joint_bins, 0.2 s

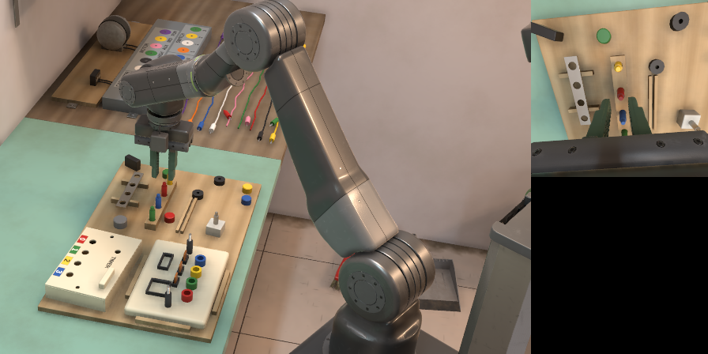R joints 1 50 69 0 61 -121, 649 -75 86, 0 0 -100, -86 -50 0, 24. Torso joints 452. Base. Camera -423 990 1107, 50 -66 -56, -76 -64 8

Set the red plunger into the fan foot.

129 134 131 128 119 127 55 128 128 128 128
